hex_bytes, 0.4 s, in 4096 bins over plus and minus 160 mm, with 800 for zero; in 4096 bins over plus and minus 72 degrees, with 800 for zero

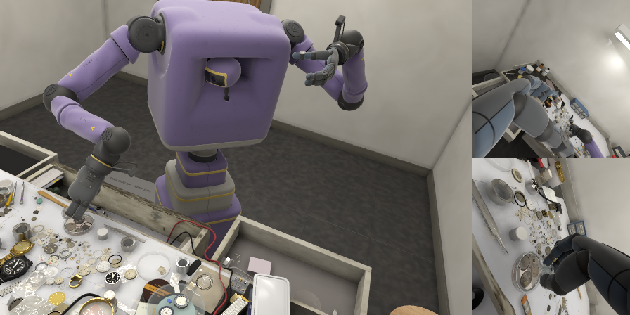R -308 665 666, -46 89 6, -13 1 -99, 14, tips 17 24 105, 26 54 107, 7 54 107. L 219 294 890, -96 21 -21, -26 -26 93, 83, tips 17 11 104, 26 -92 107, 7 -92 107. Camera 720, 8 56 83, 99 -14 0

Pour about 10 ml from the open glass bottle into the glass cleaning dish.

8337FE8307F66E87F9FFD800800800800800800800800800800800800800800800000800800800800800800800800800
